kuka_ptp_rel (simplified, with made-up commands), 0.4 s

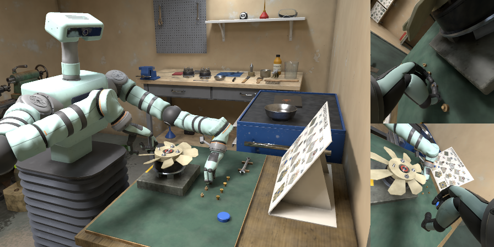R joints 63 74 -39 132 99 -85 62, 431 -169 194, 1 0 -100, 82 57 1, 14, tips 14 20 91, 14 58 92, 6 36 62. L joints 66 17 -32 52 103 -93 -33, 582 25 16, -1 0 -100, 0 100 0, 5, tips 15 -26 90, 15 -50 92, 5 -37 56. Torso joints 245. Base. Camera 885 -912 583, -37 87 -32, 93 37 -4

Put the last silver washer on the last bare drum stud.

R: GRIP(14.0)
L: PTP_REL {A1 0.20, A2 0.27, A3 0.01, A4 0.61, A5 0.32, A6 -0.47, A7 0.77}
L: GRIP(0.0)
L: SET_middle({middle_x 0.0, middle_y 0.0, middle_z -1.5})
